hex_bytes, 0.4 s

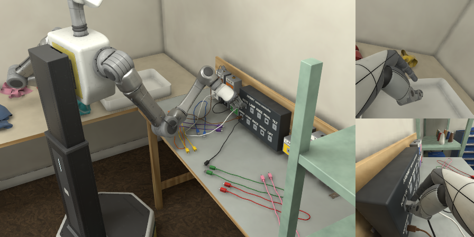R 276 959 1697, 60 78 18, 34 -5 -94, 1, tips 17 39 134, 17 63 136, 7 48 70, -11 45 63. L -449 938 2168, 80 51 31, 36 0 -93, 12, tips 15 -30 134, 17 -71 136, 7 -47 80, -11 -44 71. Base. Camera 1916, -2 52 86, 100 4 0

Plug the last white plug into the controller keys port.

7FF8017EC800800800DC87E77308237D58DC8268017FB84F8017E58458BFAF99C851D7709ECE1B8008008008008008008008008008008008007FC8017FE
